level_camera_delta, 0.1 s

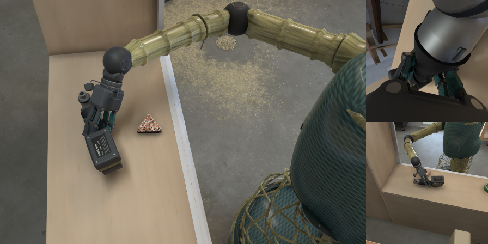R -209 1030 692, -27 73 -63, 64 62 45, 44. Camera 1846, 4 81 59, 100 -5 0

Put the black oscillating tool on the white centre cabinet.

R501507500496499498490
